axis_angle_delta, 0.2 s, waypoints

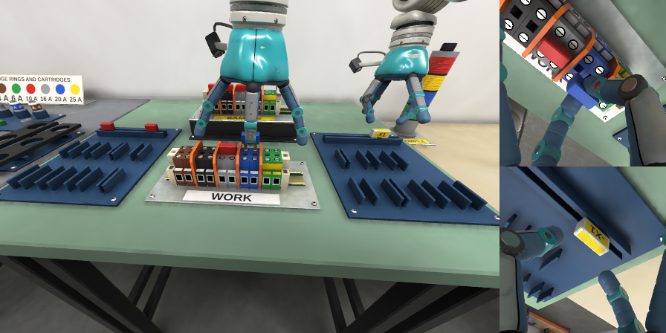R 572 -228 61, -24 0 -97, 4 -100 -1, 45, tips 0 -29 123, 92 0 112, 0 29 123, -96 0 109. L 408 41 84, -1 5 -100, 100 6 0, 5, tips 0 10 122, 77 0 121, 0 -8 122, -75 0 122. Base. Head 7 36. Camera 164 11 206, 80 10 -59, 13 -99 0

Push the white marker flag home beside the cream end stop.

right position: 0.2 -0.3 -0.3; rotation: -0.29 -0.34 -0.89 0.9; gripper: 4.5; thumb: 0.0 0.0 0.0; index: 0.4 0.0 -0.3; middle: 0.0 0.0 0.0; ring: 0.0 0.0 0.0
left position: 0.0 0.0 0.0; rotation: 0.98 0.11 -0.14 0.3; gripper: 0.0; thumb: 0.0 -2.5 -1.8; index: 0.0 0.0 0.0; middle: 0.0 3.2 -2.8; ring: 0.0 0.0 0.0
base: 0.0 0.0 0.0
